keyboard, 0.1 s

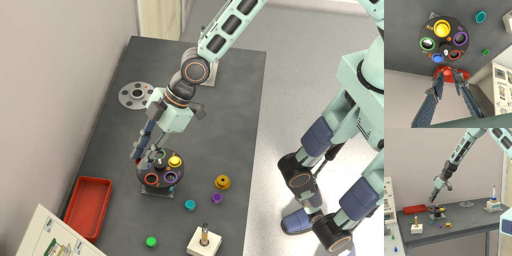R -119 979 715, -47 83 -28, 53 1 -85, 24. Camera 1105, 1 77 64, 100 -1 0

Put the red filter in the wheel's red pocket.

> d7 f4 s5 q1 x5
